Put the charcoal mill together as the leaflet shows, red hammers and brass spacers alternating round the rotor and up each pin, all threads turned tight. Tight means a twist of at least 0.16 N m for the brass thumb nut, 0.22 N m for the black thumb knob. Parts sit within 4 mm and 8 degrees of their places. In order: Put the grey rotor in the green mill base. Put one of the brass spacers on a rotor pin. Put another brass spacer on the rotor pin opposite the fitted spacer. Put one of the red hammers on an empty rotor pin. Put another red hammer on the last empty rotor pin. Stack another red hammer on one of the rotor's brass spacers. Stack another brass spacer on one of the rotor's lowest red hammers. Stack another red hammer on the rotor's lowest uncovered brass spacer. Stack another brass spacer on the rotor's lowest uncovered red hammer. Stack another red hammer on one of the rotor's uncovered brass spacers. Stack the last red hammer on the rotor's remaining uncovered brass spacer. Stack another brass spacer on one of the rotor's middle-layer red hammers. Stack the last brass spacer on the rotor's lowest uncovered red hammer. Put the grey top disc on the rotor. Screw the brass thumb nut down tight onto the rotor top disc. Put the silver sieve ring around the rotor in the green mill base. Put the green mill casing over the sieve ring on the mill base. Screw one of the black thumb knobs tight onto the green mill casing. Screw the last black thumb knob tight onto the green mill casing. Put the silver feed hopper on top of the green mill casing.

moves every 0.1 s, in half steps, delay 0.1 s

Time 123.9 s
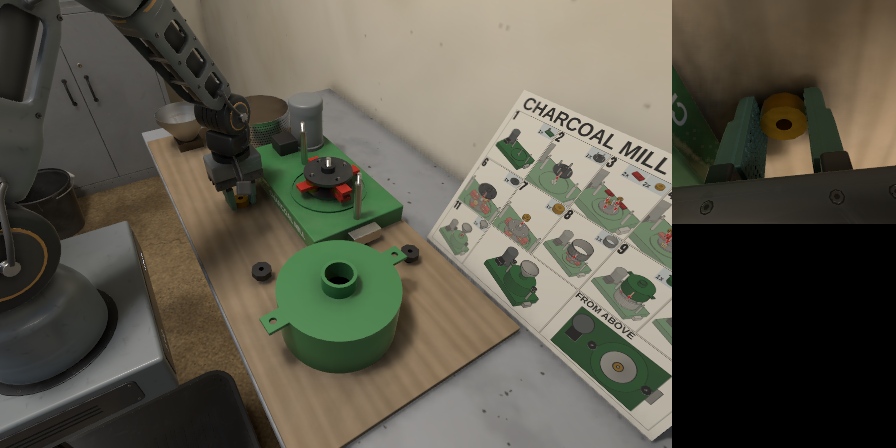C542 R451627404500600500416500445030e429508359

R563422502500444500500
R587418503500420500500
R606422504500404500500
R616428502500396498500
R614436503500394498500
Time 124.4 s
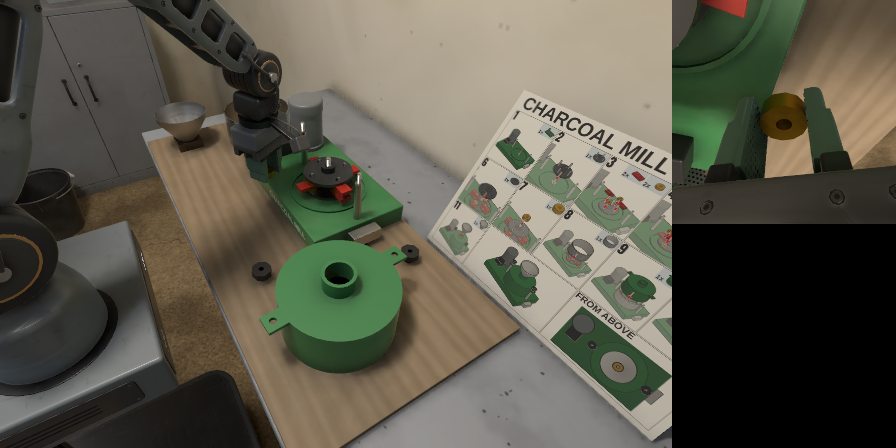C542 R469608405499600500459500409030e432504350

R610444503500398498500
R594456504500414498500
R565474502500440498500
R535486501500466500500
R514494500500486500500
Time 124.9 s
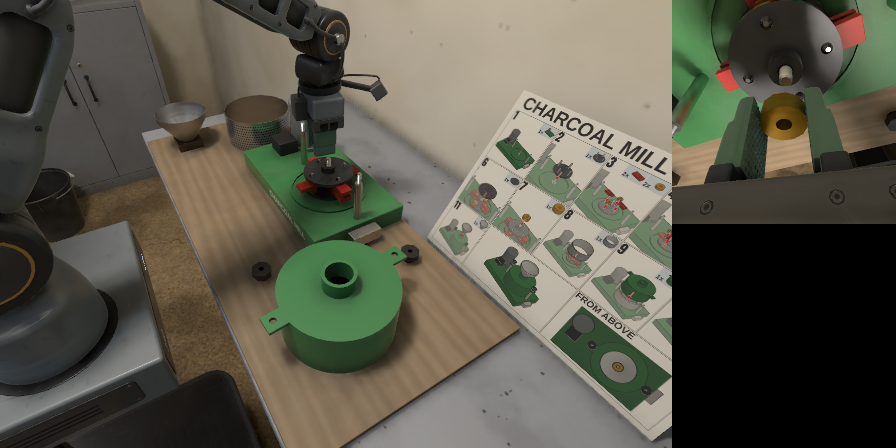C542 R495595405500600500537500407030e441508350

hold
hold
hold
R500510502
R500520502
R500526502
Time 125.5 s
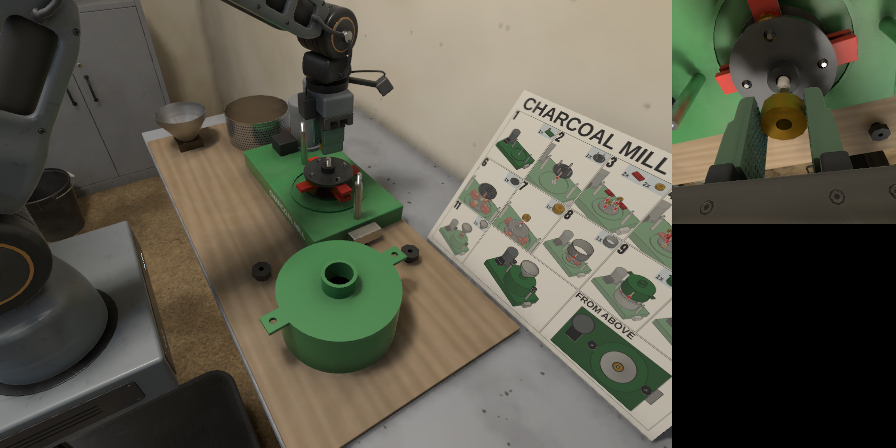C542 R497595405500600500542500409030e442509351

R500528500
R500524500
R500520500
R500514500
R500510500
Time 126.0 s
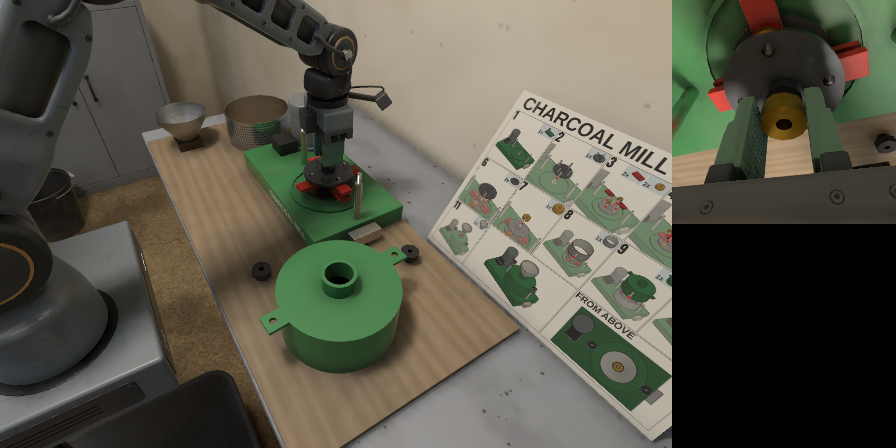C542 R497601406500600500542500409030e444511353

hold
hold
R500504502502548500500
R500504502502598500500
R500504502500622500500
